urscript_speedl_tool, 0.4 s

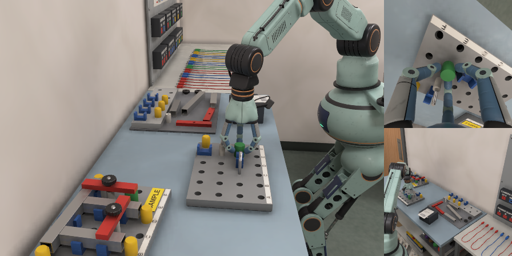R 134 466 908, 1 100 4, -11 4 -99, 31, tips 0 -24 147, 20 13 146, -20 12 146. Base. Camera 1370, 0 41 91, 100 0 0

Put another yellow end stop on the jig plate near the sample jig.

speedl(in_tool([0.000, -0.001, -0.020, 0.00, 0.00, 0.00]), a=5)
rq_move(192)
set_thumb([0.000, -0.004, 0.000])
set_index([0.005, 0.000, 0.000])
set_middle([-0.003, 0.003, 0.000])
set_base([0.000, 0.000, 0.000])
